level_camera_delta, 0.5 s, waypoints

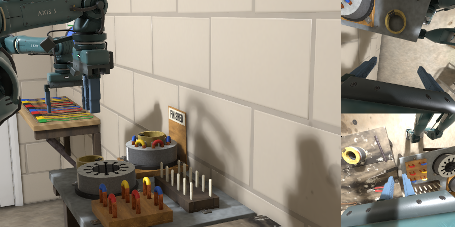R -168 196 1055, -1 100 3, -42 -3 90, 23. L -357 320 1705, 1 100 1, -92 2 -40, 110. Base. Camera 1367, 0 20 98, 100 2 0

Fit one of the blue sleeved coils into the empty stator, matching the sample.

R505557520516471503500 L500500500 B500500500
